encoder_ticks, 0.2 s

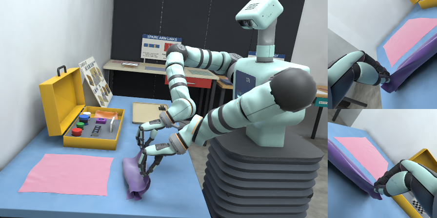R joints 111 11 -109 93 71 -86 149, 501 100 77, 25 0 -97, 97 1 25, 0, tips 13 31 105, 18 39 105, 4 40 106. L joints 90 83 -111 126 26 -58 124, 500 290 78, 25 0 -97, -97 -2 -25, 0, tips 12 -34 105, 17 -44 106, 4 -42 106. Torso joints 224. Base. Camera 585 1015 488, -15 -95 -28, -99 13 11
3315,2179,807,3107,2855,1070,3747,0,13,31,105,18,39,105,4,40,106,3074,2997,783,3487,2349,1386,3459,0,12,-34,105,17,-44,106,4,-42,106,224,0,0,2048

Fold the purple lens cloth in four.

3278,2172,826,3126,2838,997,3788,0,14,49,99,17,31,101,4,34,103,3039,3000,785,3512,2297,1346,3504,0,14,-52,98,16,-33,102,4,-37,103,223,0,0,2048
